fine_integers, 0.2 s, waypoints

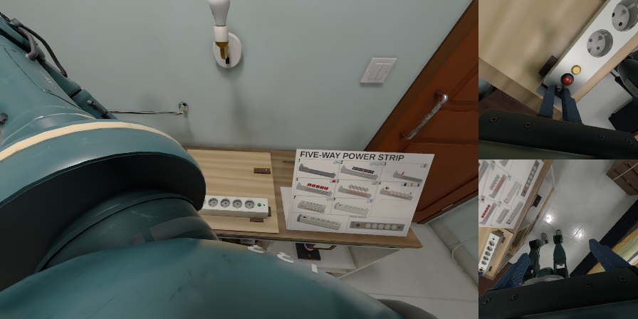R 367 -196 437, 0 0 -100, 0 -100 0, 110. L 124 464 75, 0 0 -100, -34 -94 0, 15. Base. Head 47 45. Camera 85 60 601, 48 52 -70, 73 -68 0
36745,-19571,43733,-31411,0,9,11000,12410,46353,7501,30919,-5434,53,1467,0,0,0,8243,7784

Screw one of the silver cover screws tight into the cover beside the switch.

36755,-19562,43702,-31414,-1,5,11000,12323,46171,7499,31377,-1145,61,0,-5,1,-2,8238,7780
